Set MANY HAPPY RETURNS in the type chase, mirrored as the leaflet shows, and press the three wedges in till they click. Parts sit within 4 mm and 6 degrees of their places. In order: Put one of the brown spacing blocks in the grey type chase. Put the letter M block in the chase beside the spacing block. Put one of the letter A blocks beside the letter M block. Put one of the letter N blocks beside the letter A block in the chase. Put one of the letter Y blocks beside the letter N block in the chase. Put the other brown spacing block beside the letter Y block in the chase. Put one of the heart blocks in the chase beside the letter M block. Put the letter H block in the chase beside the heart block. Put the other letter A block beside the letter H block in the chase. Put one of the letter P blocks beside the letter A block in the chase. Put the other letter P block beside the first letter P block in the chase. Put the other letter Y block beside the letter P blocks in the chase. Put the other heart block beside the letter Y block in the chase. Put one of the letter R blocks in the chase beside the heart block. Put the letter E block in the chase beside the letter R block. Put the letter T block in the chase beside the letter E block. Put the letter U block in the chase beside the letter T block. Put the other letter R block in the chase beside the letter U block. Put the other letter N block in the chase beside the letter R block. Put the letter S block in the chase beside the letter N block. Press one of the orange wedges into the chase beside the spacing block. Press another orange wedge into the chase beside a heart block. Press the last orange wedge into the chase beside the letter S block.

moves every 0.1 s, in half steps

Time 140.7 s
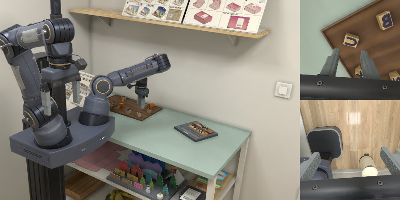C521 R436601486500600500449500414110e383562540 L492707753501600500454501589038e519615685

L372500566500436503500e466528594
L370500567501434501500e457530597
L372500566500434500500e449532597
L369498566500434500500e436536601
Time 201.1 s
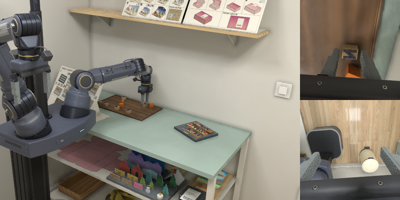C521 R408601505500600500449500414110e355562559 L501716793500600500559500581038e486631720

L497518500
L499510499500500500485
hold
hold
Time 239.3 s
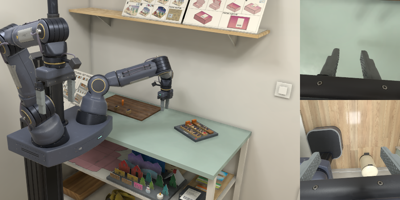C521 R432601488500600500448500414110e379562543 L530707746500600500558500581038e519616675

L381498585500468500500
L380500586501468501500
L380500586500468500500
L381500585500468500500e471520584
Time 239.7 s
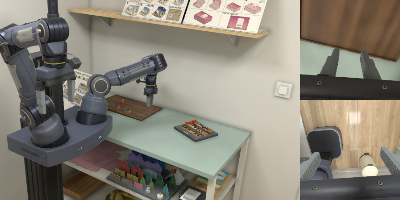C521 R432601488500600500448500414110e379562543 L506707764501600500538500592038e514616691

L381496585500468500500e466526583
L386498583500468500500
L380498586500466500500
L381500585500468500500
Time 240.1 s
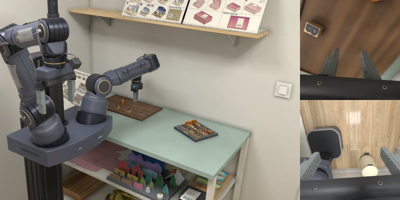C521 R432601488500600500448500414110e379562543 L482707781500600499516501599038e505621709

L387500579501470501500e438532580
L400502569501474501500e441536569
L426504553500480500500e450532552
L456508532501488499500
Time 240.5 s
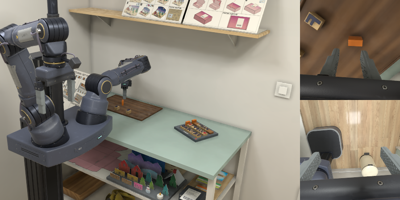C521 R432601488500600500448500414110e379562543 L464708794500600499499501600038e493628724

L473508518501492499500
hold
L496502501
hold
hold
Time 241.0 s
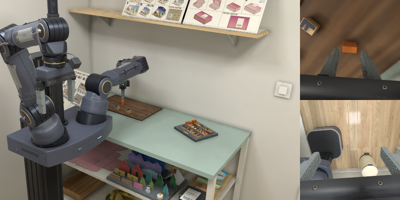C521 R432601488500600500448500414110e379562543 L462709796500600500497500600038e490630726

L499512499
L500524497
L499528499
L499520499
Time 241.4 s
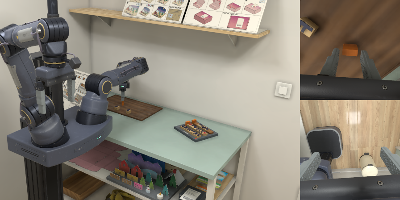C521 R432601488500600500448500414110e379562543 L462713796500600500497500600038e490632727

L499514499
L499508499
L500504500
L499502499500500500480
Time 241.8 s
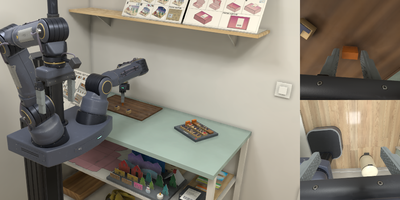C521 R432601488500600500448500414110e379562543 L462715796500600500497500600038e490633727

hold
hold
hold
hold
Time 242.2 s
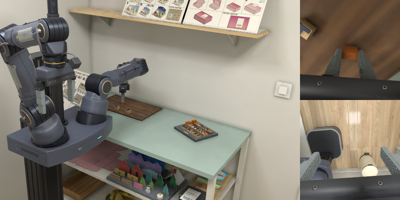C521 R432601488500600500448500414110e379562543 L462716796500600500497500600028e490633727

hold
L500496500
L500486500
L497474500
L497458500
